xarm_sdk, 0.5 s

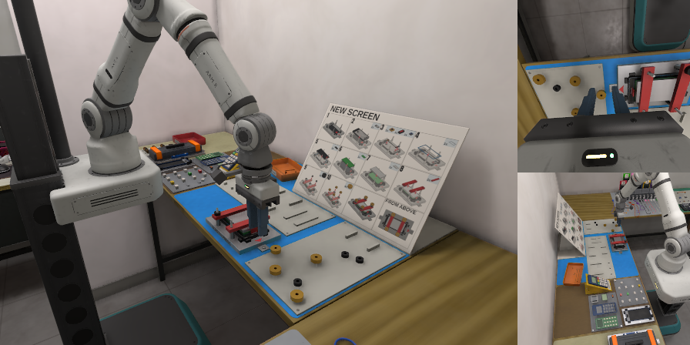R 262 -495 907, 0 0 -100, -1 100 0, 30. Base. Camera -90 -1068 1305, 49 79 -37, 84 -54 -3
arm.set_servo_cartesian([262.4, -495.1, 907.0, 179.8, 0.1, -179.7])
arm.set_gripper_position(231)
base.move(0.0, 0.0, 0.0)

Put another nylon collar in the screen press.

arm.set_servo_cartesian([275.7, -612.1, 883.9, 180.1, 0.1, -179.7])
base.move(0.1, 0.0, 0.0)
